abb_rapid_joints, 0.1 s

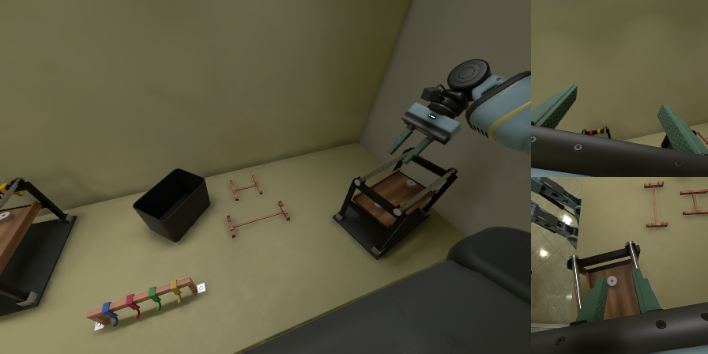R joints 84 71 -51 66 114 -107 78, 452 -513 294, -7 59 -80, 98 18 5, 34. L joints 92 111 -35 137 -108 36 27, 406 401 618, 99 -12 -7, -14 -92 -37, 110. Torso joints 459. Base. Head -20 44. Camera 159 -28 639, 67 -25 -70, -34 -94 0
T_ROB_R: MoveAbsJ [84.1,71.1,-50.9,65.9,113.6,-107.2,78.2], vmax, fine, tool0;
T_ROB_R: g_MoveTo 33.8;
T_ROB_L: MoveAbsJ [91.8,111.5,-34.6,137.0,-108.3,36.3,26.9], vmax, fine, tool0;
T_ROB_L: g_MoveTo 110.0;
Set_torso [458.8];
Set_base [0.0,0.0,0.0];
Set_head [-20.0,44.1];

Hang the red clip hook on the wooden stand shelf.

T_ROB_R: MoveAbsJ [84.1,71.2,-50.9,66.1,113.6,-107.1,78.3], vmax, fine, tool0;
T_ROB_L: MoveAbsJ [91.9,111.6,-34.8,136.9,-108.2,36.1,26.8], vmax, fine, tool0;
Set_base [-20.3,31.3,-0.1];
